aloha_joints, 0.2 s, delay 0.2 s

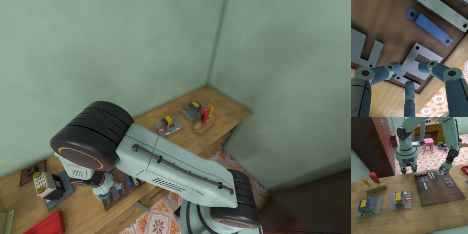R joints -45 46 102 -7 30 -128, 349 357 47, 0 -1 -100, -100 1 0, 34, tips 0 -25 147, 22 13 147, -22 13 146. Torso joints 316. Base. Camera 34 164 768, 55 -39 -73, -58 -82 0
[-0.782, 0.798, 1.781, -0.124, 0.519, -2.238, 0.24, 0.000, -0.025, 0.147, 0.022, 0.013, 0.147, -0.022, 0.013, 0.146, 0.316, 0.000, 0.000, 0.000]

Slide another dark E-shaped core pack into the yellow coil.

[-0.779, 0.805, 1.783, -0.124, 0.505, -2.239, 0.24, 0.000, -0.025, 0.147, 0.022, 0.013, 0.146, -0.022, 0.013, 0.146, 0.316, 0.000, 0.000, 0.000]
